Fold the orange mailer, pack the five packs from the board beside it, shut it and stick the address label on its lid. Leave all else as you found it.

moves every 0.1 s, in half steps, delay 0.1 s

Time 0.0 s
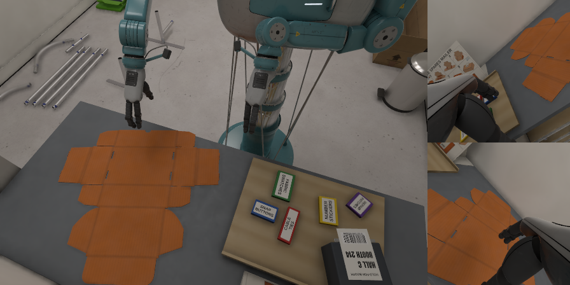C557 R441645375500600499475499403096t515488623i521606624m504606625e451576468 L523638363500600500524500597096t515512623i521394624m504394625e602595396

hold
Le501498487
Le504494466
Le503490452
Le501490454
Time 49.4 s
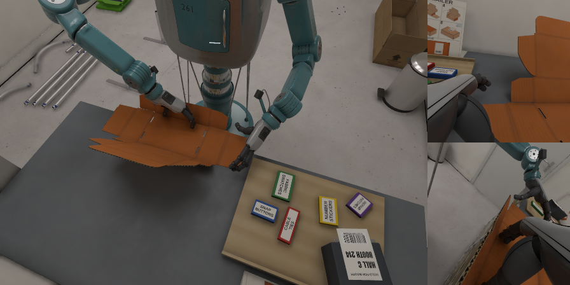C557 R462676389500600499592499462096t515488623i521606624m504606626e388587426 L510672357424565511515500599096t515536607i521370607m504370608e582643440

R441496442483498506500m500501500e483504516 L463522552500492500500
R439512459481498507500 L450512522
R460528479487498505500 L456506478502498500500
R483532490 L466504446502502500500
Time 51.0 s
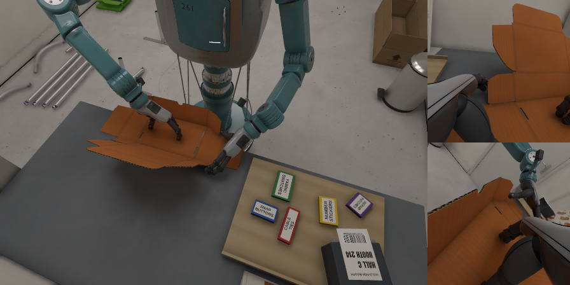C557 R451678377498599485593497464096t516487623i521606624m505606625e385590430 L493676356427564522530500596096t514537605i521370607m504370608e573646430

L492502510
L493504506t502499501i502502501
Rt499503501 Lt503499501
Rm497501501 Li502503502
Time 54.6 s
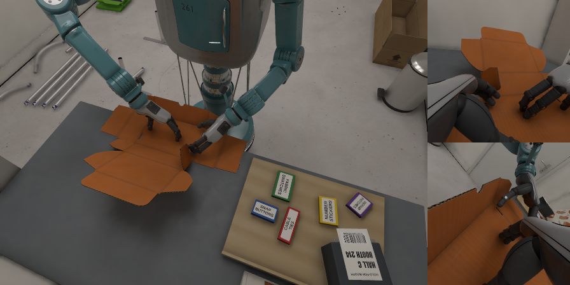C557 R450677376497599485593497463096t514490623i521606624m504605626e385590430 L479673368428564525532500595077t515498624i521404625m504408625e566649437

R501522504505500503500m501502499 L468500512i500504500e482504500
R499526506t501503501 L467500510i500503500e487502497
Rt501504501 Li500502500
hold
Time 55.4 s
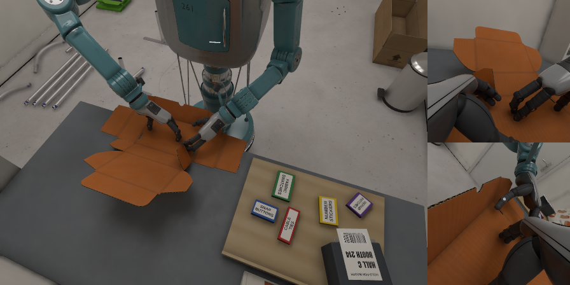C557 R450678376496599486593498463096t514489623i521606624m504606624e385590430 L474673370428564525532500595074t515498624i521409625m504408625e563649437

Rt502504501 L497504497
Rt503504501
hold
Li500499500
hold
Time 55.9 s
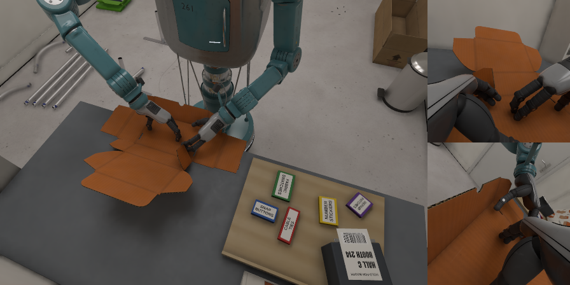C557 R450677376497599485593498463096t514489622i521606624m504606625e385590430 L474673370428564525532500595075t515498624i521409625m504408625e563649437

Rt504504502m501503501 L501500496t500502500i500497500m500499500
L524500488i500495500m500498500
Rm501504500 L553500479t500502500
Rt504504501 L570500475
Rt504503500 L571500472i500498500
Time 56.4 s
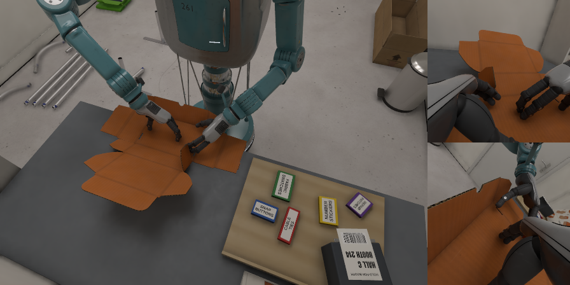C557 R450677376497599485593497463096t515489623i521606624m504605626e385590430 L479673368428564524532500595079t515500624i521405626m504406625e567648436

Rm500505500 L571500472i500499500
L570500473i500501500
L549500480i500502500
Rt505503501 Li500502500
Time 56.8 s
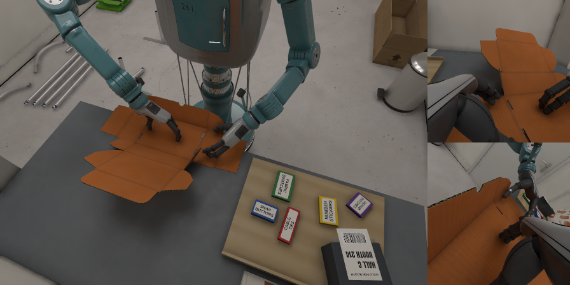C557 R450677376496599485593498463096t515489622i521606624m504606625e385590430 L495673363428564525532500595080t515501624i521404626m504406625e579644433

Rm500505501
Rt505503501
L500502498
hold
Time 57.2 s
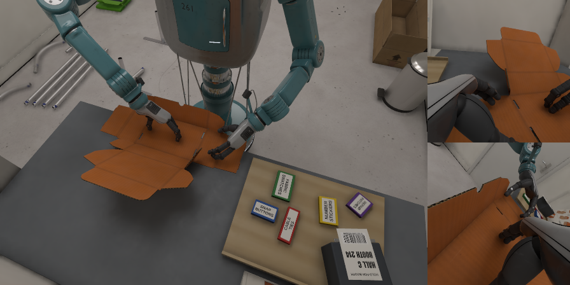C557 R450677376497599485593497464096t515489622i521606624m504606626e385590430 L497673362428564525532500595079t515500624i521406626m504406625e581643432

hold
Rm500506500
Rt505503501
Rm501506499
hold
Rt506503501
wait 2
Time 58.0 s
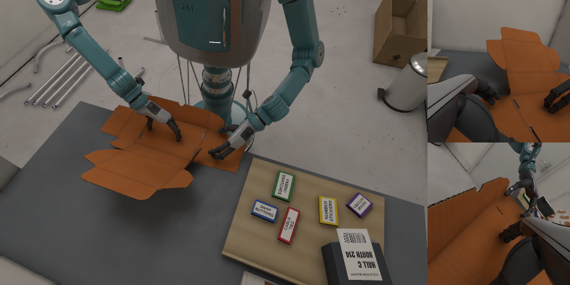C557 R450677376496599485593498463096t515489622i521606624m504607625e385590430 L497673362428564525532500595079t515500624i521406626m504406625e581643432

Rm500505500
hold
Rm500504500
hold
hold
hold
hold
hold
hold
Rt506503501m500503501
hold
hold
Rm500503500
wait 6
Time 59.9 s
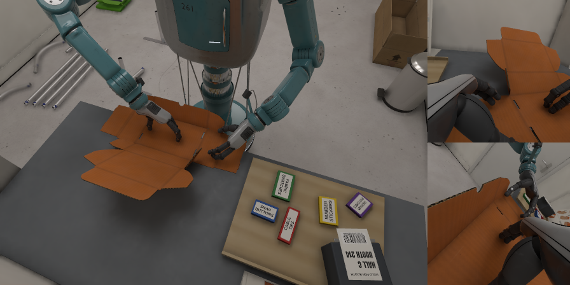C557 R450677376496599485593498464096t515489623i521606624m504607625e385590430 L497673362428564525532500595079t515500624i521406626m504406625e581643432

hold
hold
hold
Rt507503500
Rm501502501
hold
hold
hold
Rm500501501
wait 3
Rt506503501m500501501
hold
Rm500500501 L503502497t500497500i500502500m500503500
L523500492502502500500t500492500i500508500m500509500
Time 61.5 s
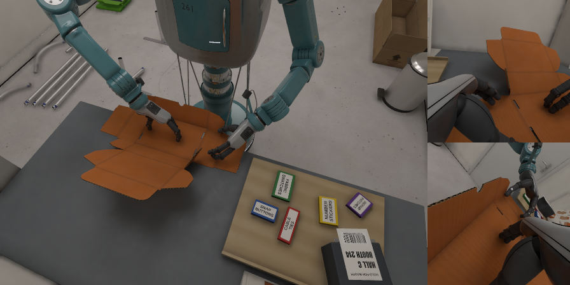C557 R450677376497599485593498464096t515489622i521606624m504607625e385590430 L497673362428564525532500595079t515500624i521406626m504406625e581643432

L543498492502504500500t500488500i500511500m500512500
Rt505503500 L547498507500504500500t500489500i500511500m500512500
L539500525500504500500t500489500i500511500m500512500
L529502542t500490500i500512500m500510500e526490541
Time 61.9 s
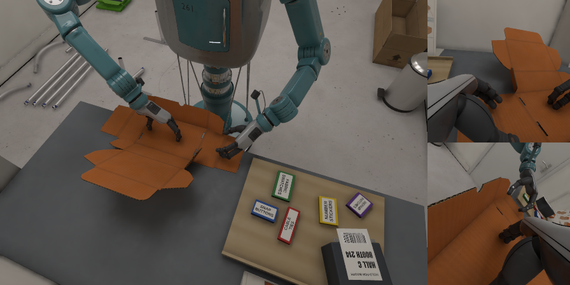C557 R450677376497599485593498464096t515488622i521606624m504607625e385590430 L504672362428564526534500594057t515490624i521417626m504418625e586640432

L520504549t500491500i500505500m500505500
L505506548t500498500i500505500m500503500
R500526508505500503500t505503501m501500500 L490506544t500497500
L469506532t500494499i500507499m500503500
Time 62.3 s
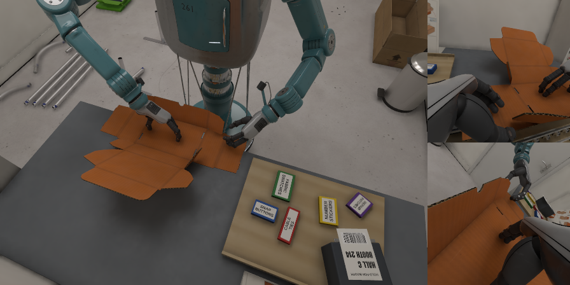C557 R450677376497599485593498464096t515489621i521606624m504607625e385590430 L509673372429565527535500594038t515480625i521426626m504427625e591638442

L454506515t500499500i500501500m500501500
Rt504504501 L458502488t499500500i500499500
Rm501499501 L471500464t500502500
L475494455
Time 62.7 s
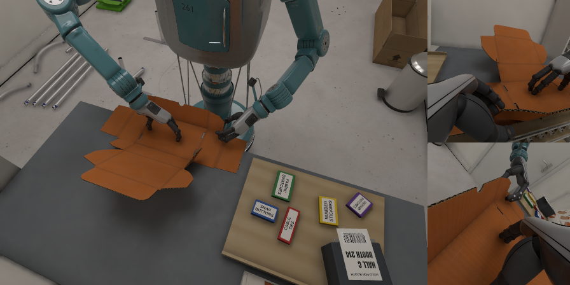C557 R450678376496599485593498464096t515489622i521606624m504607624e385590430 L501673375428564527535500594033t515478624i521430625m504429625e586641443

Rm501499502 L467490459
Rm501498502 L459486469
L452484481t500499500
L451486493
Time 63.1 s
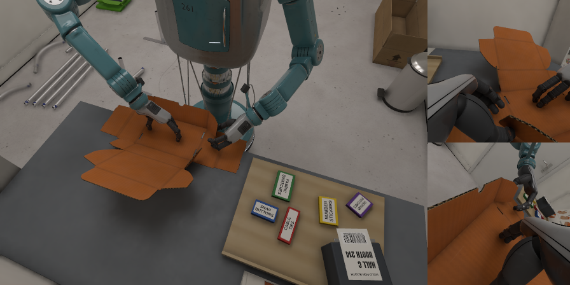C557 R450678376496599485593498464096t515489622i521606624m504607625e385590430 L494671367429564528536500593036t515479624i521428625m504429625e580644435

L450490506t501498500
L451494520
Rm502498502 L456498529t502498500
Rm502497502 L463506536
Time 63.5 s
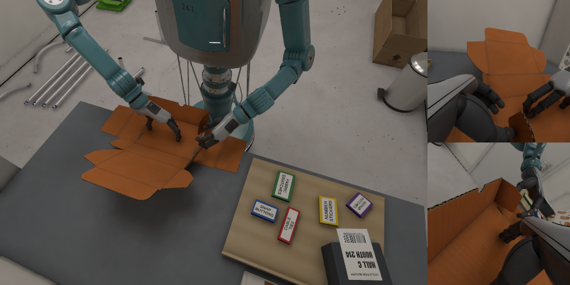C557 R450677376496599485593498464096t515489622i521606624m504607625e385590430 L484669368429564527536500593035t514478624i521428625m504429625e573646434

Ri500499500 L470512538
L483510525t502500500
L497504505
Ri500501500 L519496477t501501501
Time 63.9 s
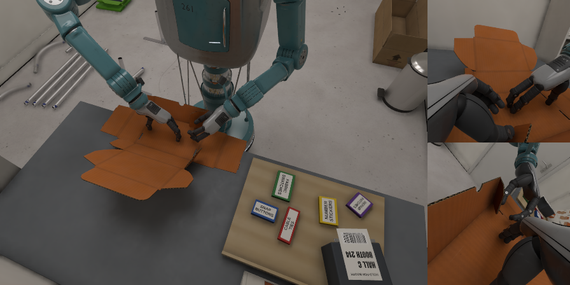C557 R450677376497599485593498464096t515489622i521605624m504607625e385590430 L478670376429564527535500594033t515477624i521428625m504429625e569648439

L541490455
Rm501496501 L559494455t500502500e538484476
R502526508 L568500467t499501500e547482491
L573506478
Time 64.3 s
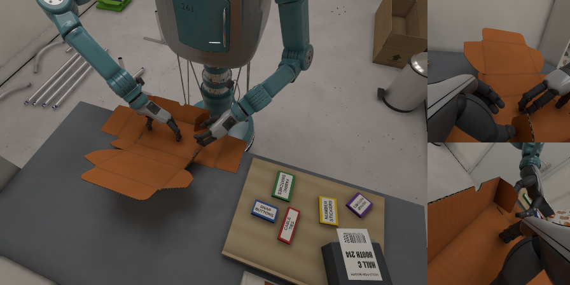C557 R450677376497599485593498464096t515489622i521606624m504607625e385590430 L485668369428564527535500594034t516477625i521428625m504429625e574646435

L569510481
L544508487
Ri500499500
Rm502496502
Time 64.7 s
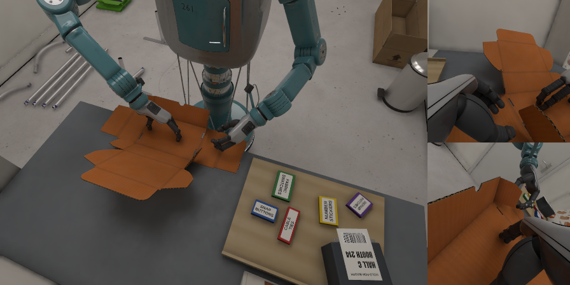C557 R450678376496599485593498464096t515488622i521606624m504607625e385590430 L499670366428564527535500594035t515478625i521428625m504429625e583642434

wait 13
Rm501495502
hold
hold
hold
hold
hold
Rm502495502
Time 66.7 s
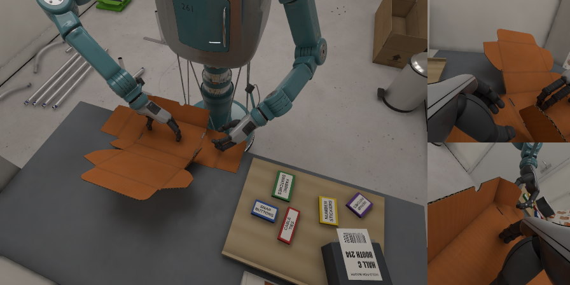C557 R450677376497599485593498464096t515488622i521605624m504607625e385590430 L499670366429564527535500594035t515478625i521428625m504429625e583642434

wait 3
L527502491489500498500t500504500i500496500m500495500
L551502488479500497500t500510500i500490500m500490500
R500526508 L548508501472500496500t500515500i500485500m500485500
L533512517466502496500t500514500i500487500m500487500
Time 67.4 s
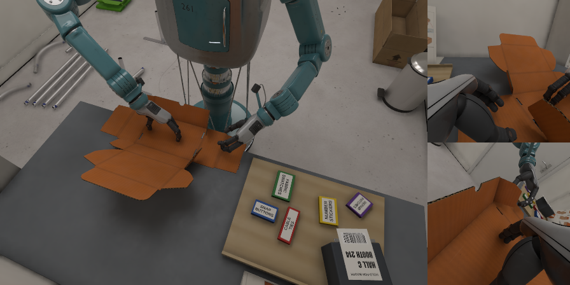C557 R450677376497599485593498464096t515488622i521605624m504607625e385590430 L506670364430568520535509593047t515484625i521422626m504421625e587640436

L525514525464502494500i500492500
L525514527463500492500
L525514527464500494500
Rm501495502 L523514527462502495500e527476537
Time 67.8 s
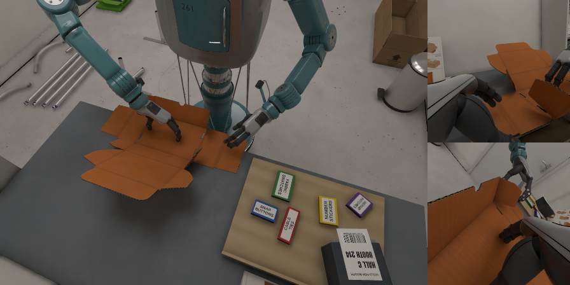C557 R450677376497599485593498464096t515488622i521605624m504607625e385590430 L511673369433574502537532587069t515496625i521411626m504411625e592637446

L523516527464502494500e516482539
L525518527464502494500e484498561
L525518525463502492500
L525516525461502493500
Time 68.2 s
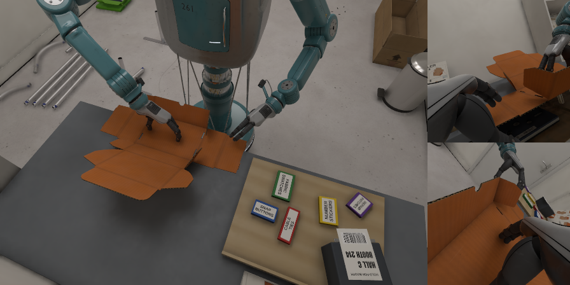C557 R450677376497599485593498464096t515488622i521605624m504607625e385590430 L517676374436574482540552575070t515496625i521411626m504411625e595633456

L523516527461502493500
L523518527461500493500e431512562
L523518527462502495500e455502542
L524520523464502494500e471500524
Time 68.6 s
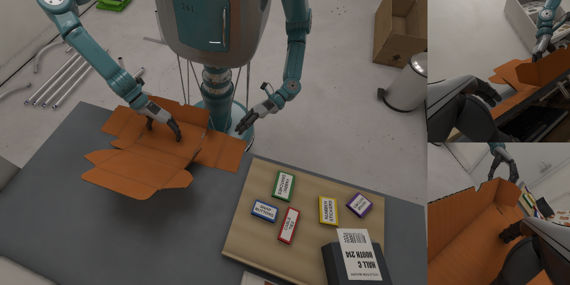C557 R450677376497599485593498464096t515488622i521605624m504606625e385590430 L522679380439569462543569558070t515496625i521411626m504411625e579637473

L522538515466502496500e464512505
L518560506469500501500e455528482
L510582491477500506500
L500592473486500510500
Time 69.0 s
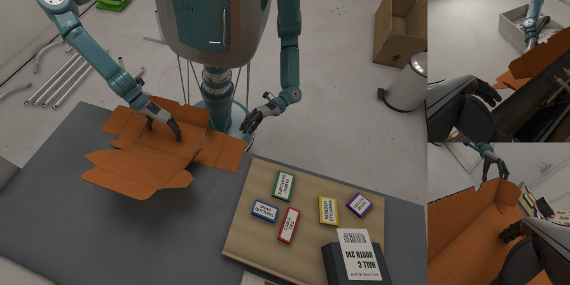C557 R450677376497599485593498464096t515488622i521605624m504607625e385590430 L527688382439558447543581539070t515496625i521411626m504411625e570640474

L484564444494500508500
L473526424
Rm502495501 L484486442
L500460475
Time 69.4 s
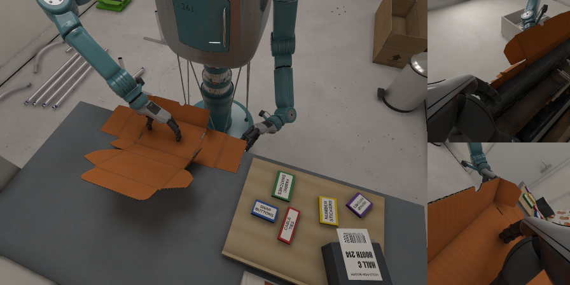C557 R450677376497599485593498464096t515488622i521605624m504607625e385590430 L523698370436552443539585535070t515496625i521411626m504411625e563648457

L507448494505504495500e536484528
L506446499506506492500e546480528
L502444500508508490500m500499500
L498444500510512489500
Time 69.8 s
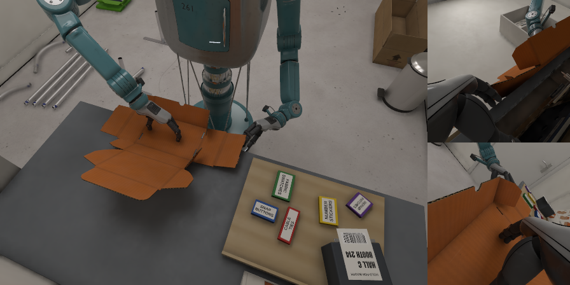C557 R450678376496599485593498464096t515488622i521605624m504607625e385590430 L524687369437557447544582537070t515496625i521411626m504411625e569645460

Rt504504501i500501500 L496444499509518487500
L493448498507522488500e561478481
L493450496507526488500
Ri500499500m501495502 L491454496507528488500
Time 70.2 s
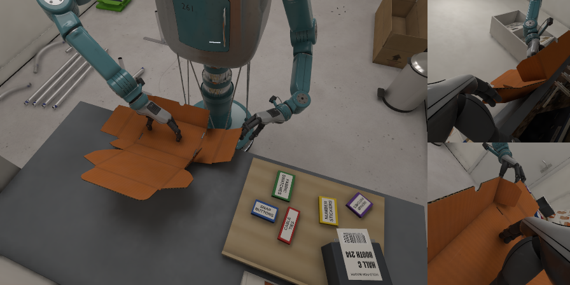C557 R450678376496599485593498464096t515488622i521606624m504606625e385590430 L523675369436566460556575535070t515496625i521412626m504410625e582640460

L487456497507530488500i500498499
L481458498505530488500
L477458497505530486500
L475458498504530485500
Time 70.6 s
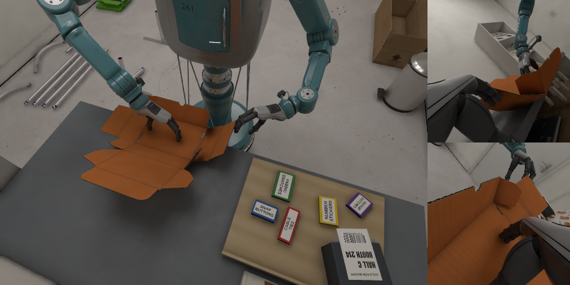C557 R450677376497599485593498464096t515488622i521606624m504606625e385590430 L520666370436574477570568524070t515496625i521411625m504410625e595634449

L471460501504530485500
L466462502503530485500
L460464504503532487500i501499500
L457468502503532487500
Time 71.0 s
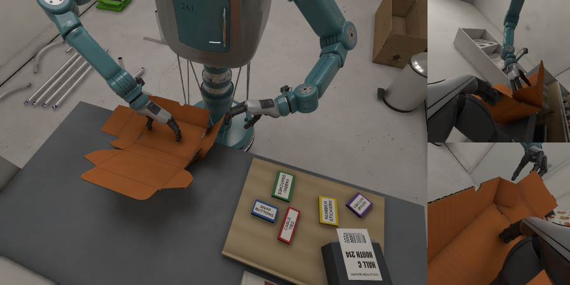C557 R450677376497599485593498464096t515488622i521606624m504606625e385590430 L514658371442581493581558509070t515496625i521411625m504410625e602628433

Rm501495503 L457472502501530487500i501499501
L457478502499530488500
L463486499498532490500
Rm501495502 L468492495498534492500
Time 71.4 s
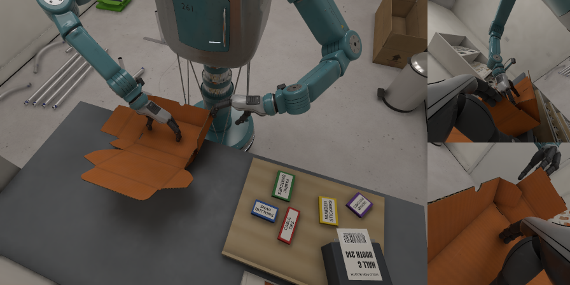C557 R450677376497599485593497464096t515488622i521606624m504606626e385590430 L505653372450587506586550490070t515496625i522411626m504410625e599626417

L470496495498534492500i500499500
L468496497500530492500
Rm501495501 L464498503499518494500i499501499
L466500506500506500500m501500500
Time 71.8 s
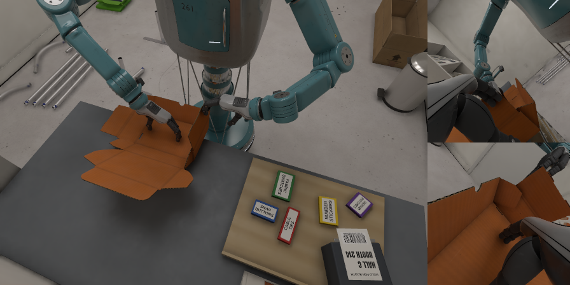C557 R450677376497599485593497464096t515488622i521606624m504606626e385590430 L498651373458589515584545469070t515496625i522410626m504411625e587627403

L513510493504502509500
L562520475509500520500
L586534465511500528500
L584548465511500530500
